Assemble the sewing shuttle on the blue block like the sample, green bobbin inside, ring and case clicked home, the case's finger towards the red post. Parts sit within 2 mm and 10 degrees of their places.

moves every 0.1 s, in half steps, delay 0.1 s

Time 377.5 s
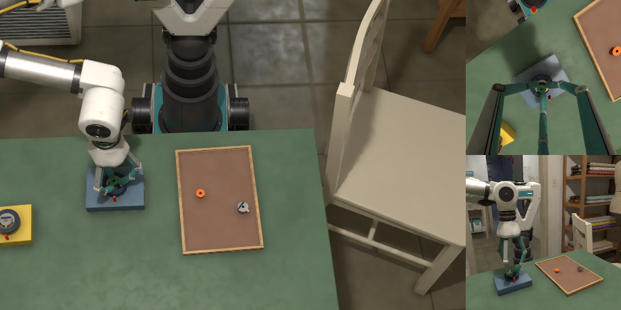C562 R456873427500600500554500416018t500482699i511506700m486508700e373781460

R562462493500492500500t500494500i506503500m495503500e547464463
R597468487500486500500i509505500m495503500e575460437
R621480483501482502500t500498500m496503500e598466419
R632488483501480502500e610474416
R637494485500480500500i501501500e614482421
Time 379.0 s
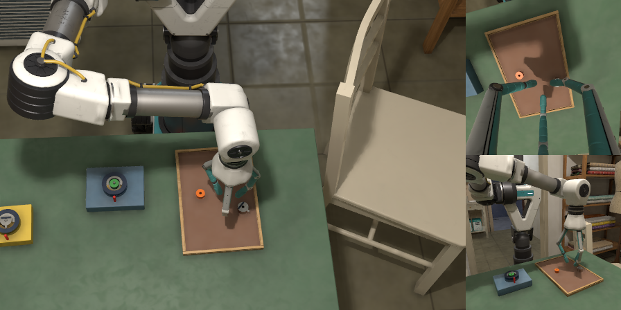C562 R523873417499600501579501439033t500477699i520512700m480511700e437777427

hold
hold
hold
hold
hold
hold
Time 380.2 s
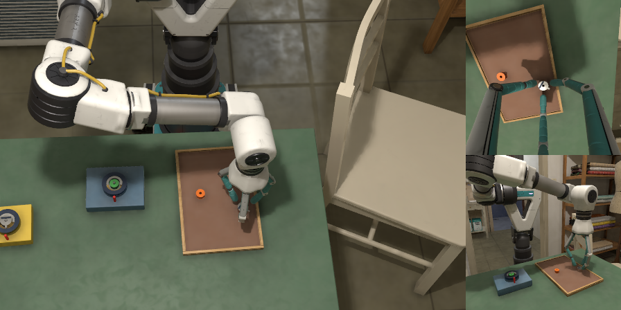C562 R528879416500600501580500440033t500477699i520512700m480511700e441780426

R501518502
R501510502
hold
hold
hold
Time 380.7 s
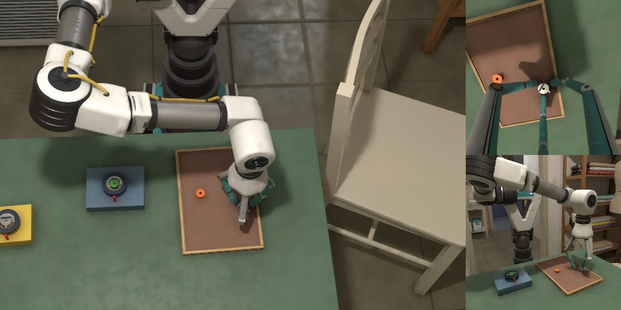C562 R528881416500600500580500440033t500477699i520512700m480511700e441781426

Rt500502500i497498500m503498500
Rt500505500i495497500m505497500
Rm505497500
Rt500504500i495497500m505497500
Rt500504500i495497500m505497500
Rt500505500i499500499m501500499
Rt500503499i495497498m506497498
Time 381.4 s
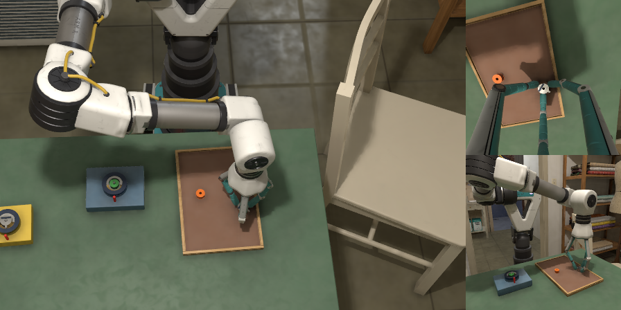C562 R528881416500600500580500440021t500483700i515508700m485508701e441781425

Rt500505498i492495497m509495497
Rt500504498m509494497
Rm507496497
R503494501i492496497
R501478502500502500500
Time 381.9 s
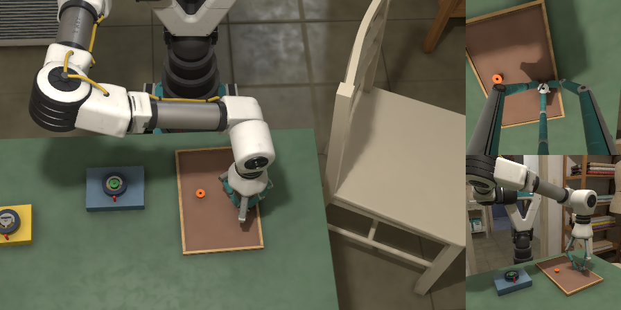C562 R528881416500600500580500440020t500483699i515508700m486507699e441781425

R497456503498506501500
R475434507498516501500
R447420509500528500500e441450521
R417430514500536500500e411450527
R392450518501540502500e395458534
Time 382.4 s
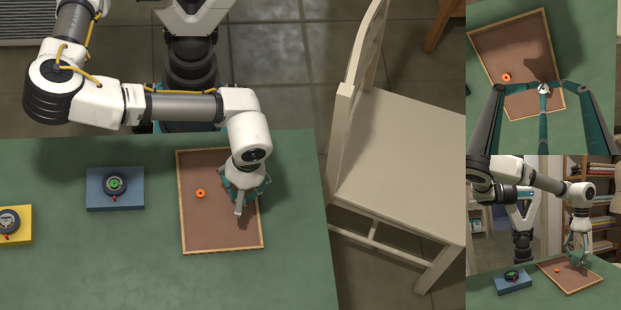C562 R525873417500600500576500435020t500483699i514508699m486508699e436776427

R379474521501542502500e385474536
R374488521501542502500e380484540
R372496522501544502500
R372496522501542502500
R373498524501542502500
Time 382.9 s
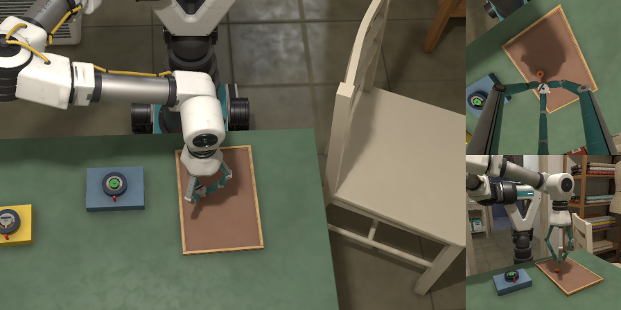C562 R499867420500600500551500414020t500483699i514508699m486508699e409770437

R372498522501542502500e382504566
R372498522501542502500
R372498522501542502500i494495498
R373502524501542502500
R377508522501540502500
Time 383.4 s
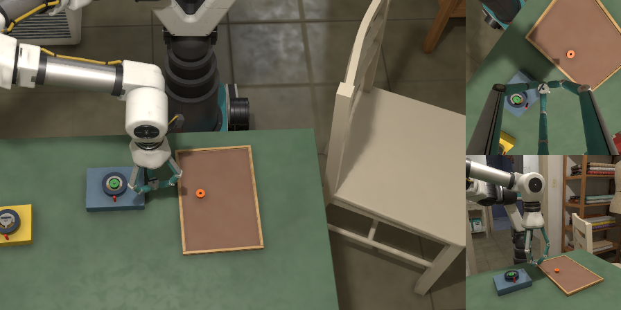C562 R475867424500600500528500404020t500483699i514508699m486508699e390771448

R399518519501532502500e416532573
R429524513501520502500e438526555
R462522508
R485512504
hold
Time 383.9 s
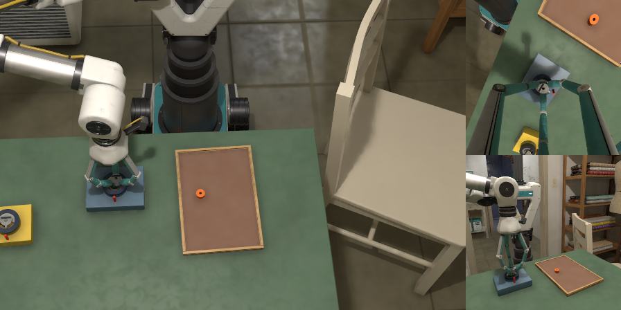C562 R456870427500600501508501400020t500483699i515508699m486508699e374776461

Rt500505498i492497497m506496498
hold
hold
hold
Ri494495498m507497498
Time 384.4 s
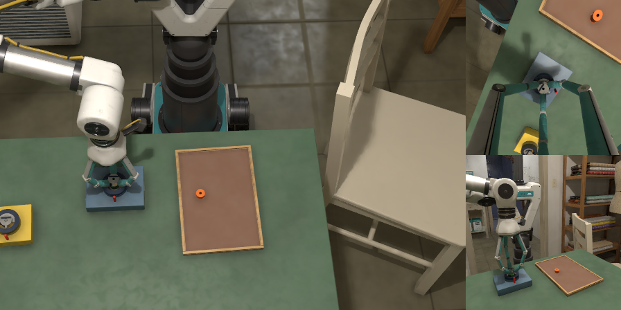C562 R455871427499600501508501400020t500483699i514509699m486507699e374777461

hold
hold
R501498502498498501500
R502500499498494501500
R502502499500492500500
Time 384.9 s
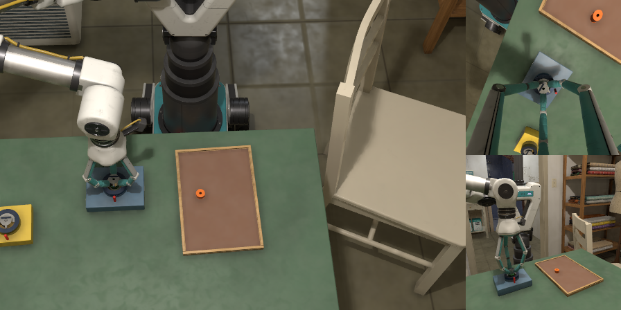C562 R455871427499600501508501400020t500483699i515508699m486508699e374777461

R503502501500492500500
R503502501
R501502502
R501502502
R501504502
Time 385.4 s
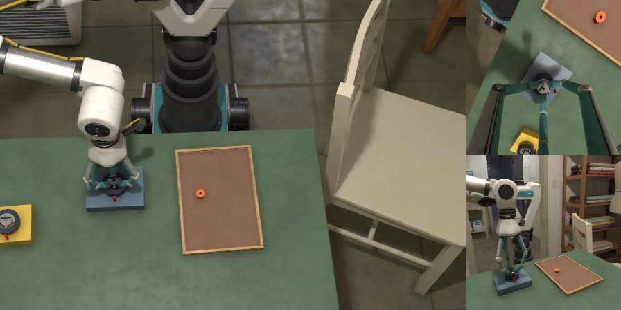C562 R455872427499600500512500401020t500483699i515508699m486508699e374777461

hold
R503504503
hold
R503504503
hold
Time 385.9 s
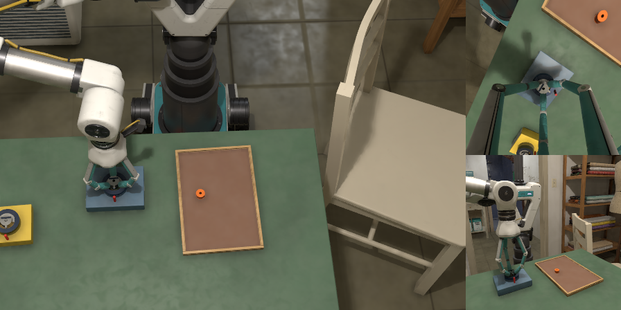C562 R455873427499600500512500401020t500483699i515508699m486508699e374778461

R501502502
R501502502
hold
hold
hold
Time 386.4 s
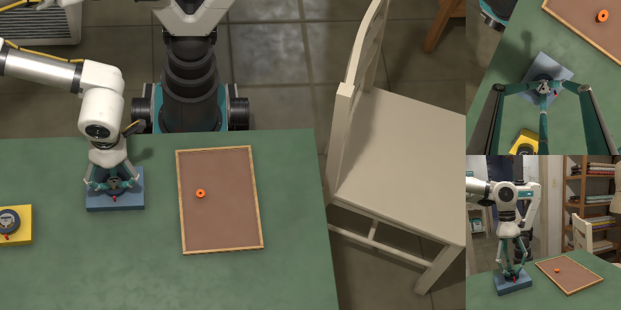C562 R455874427499600500512500401020t500483699i515508699m486508699e374778460

R501498502t500503499i496498499m503498499
Rt500501500i500500501m501500500
R501496502500500500500t500499500i501500500m499501500
R501496502499500498500t500498500i502501500m499501500
Rm499501500
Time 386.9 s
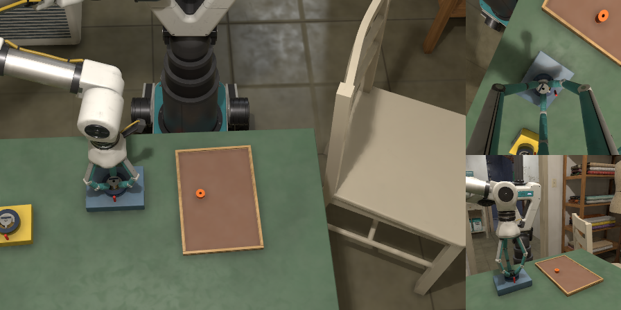C562 R455873427500600500512500401023t500481699i516508699m485509700e374778461

hold
Rm499501500
Ri501501500m498501500
Rt500499501
hold
Rt500504501i496498500m505497500
Rt500505500m505497500
Rt500506500i496498500m505497500
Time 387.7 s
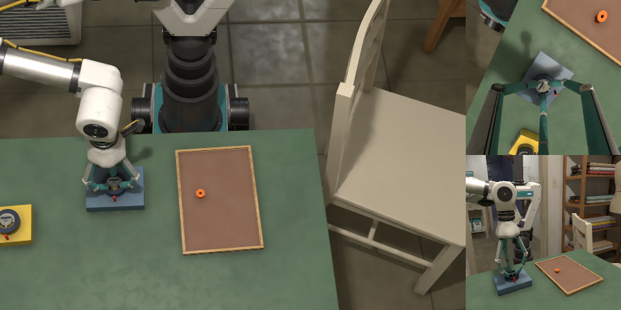C562 R455873427500600500512500401022t500482700i516509699m485509700e373779461

Rt500501500i496498500m505497500
Rt500504498i496498498m505497498
Rt500506497i493496497m508496496
Rm507497497
Rt500504499m506497498
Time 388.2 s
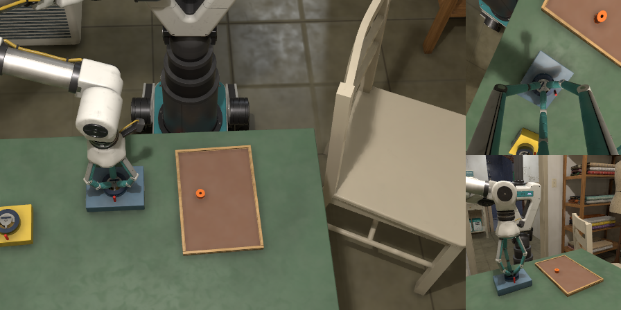C562 R455873427500600500512500401011t500488698i512506698m490505698e373778461

R503500503500504500500
R503500503500508500500
R503502503500510500500
R503506503
R503510503
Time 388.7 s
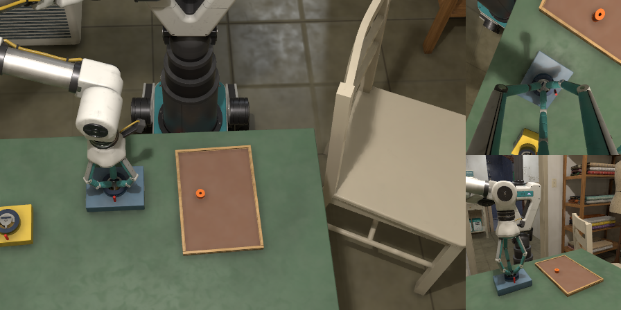C562 R455873427500600500508500400011t500488698i512506698m490505698e373778461

R502514504
R502518504
R502522504
R503522503
R503524503
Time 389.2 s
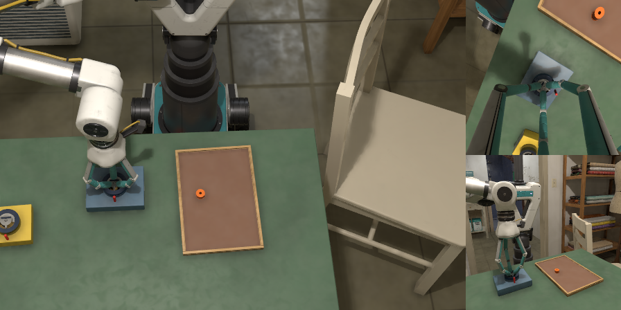C562 R455873427500600499507499400011t500488697i512506698m490505698e373779461

R503520503
R503512503
R503506503
R502500504
R502496504
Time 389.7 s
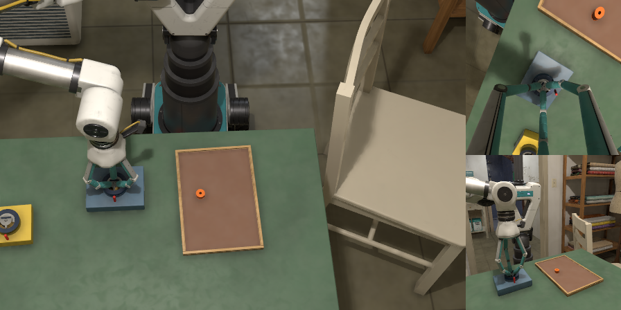C562 R455873427500600500507500400011t500488698i512506698m490505698e373779461

R503494503
R503492503
hold
hold
hold
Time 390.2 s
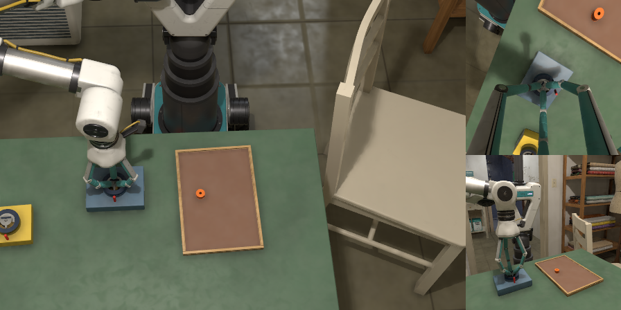C562 R455873427500600500507500400008t500490698i509505697m490505698e373779461

hold
Rt500502500i498499500m502499500
Rt500499502i502502503m498501503
Rt500500502i501501503m499500503
Rt500501502i499500502m501499502
Rt500504500i496498500m505498500
Rt500505500i495497500m505498500
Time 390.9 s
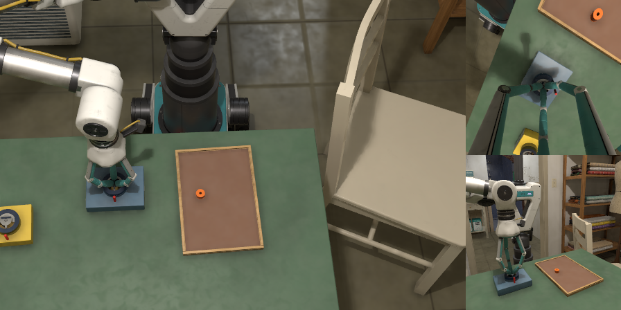C562 R455872427500600500507500400002t500492700i507504700m495503700e373779461

Rt500495500i504502500m493504500
R503498501t500488500i510506500m486508499
R503496501t500482500i514509500m482510499
R501494502t500483500i516509500m483510500
R502484504t500484500i516509500m486508500
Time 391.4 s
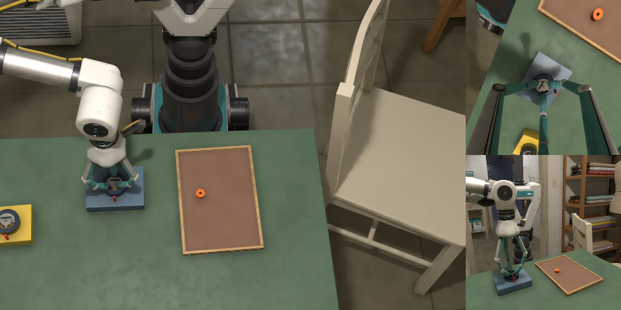C562 R455872427500600500507500400036t500475700i520512700m478513699e373779461

R502468504t500484500i516509500m487508500
R500442504t500483500i515509500m486508500
R493416509t500484500i514508500m486508500
R484398520
R472390531e473468559
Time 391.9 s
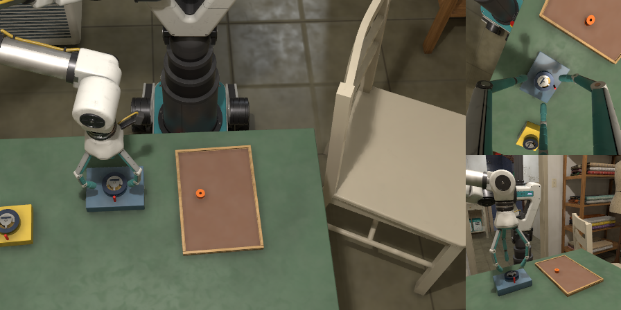C562 R454861428501600500507499400086t500450700i543525700m457525700e371775465

R461392541
R451396549
R450410552
R455426547
R467448536
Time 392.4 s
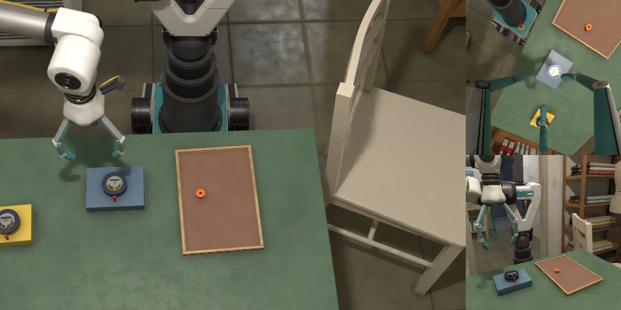C562 R445842437501600499507499400089t500449700i544525700m456526700e364772480

R482470523
hold
R500494504
R503496501501500502500
hold
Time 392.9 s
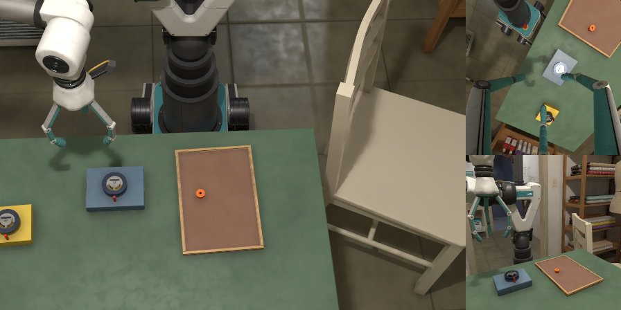C562 R442838439501600500507500400089t500449700i544525700m456526700e362772483

hold
hold
hold
hold
hold
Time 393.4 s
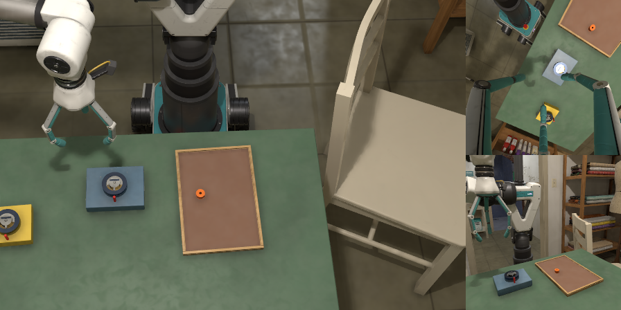C562 R443838439500600500507500400089t500449700i544525700m456526700e363772482

hold
hold
hold
hold
hold
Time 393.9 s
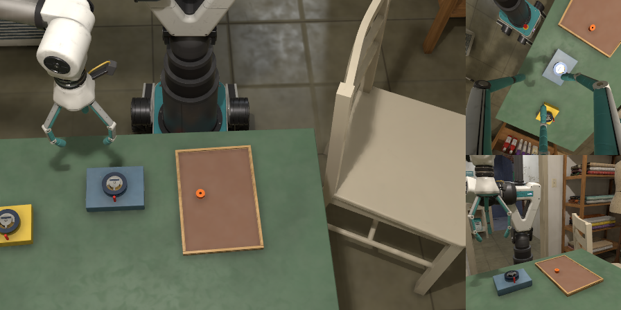C562 R443838439500600500507500400089t500449700i544525700m456526700e363772482

done
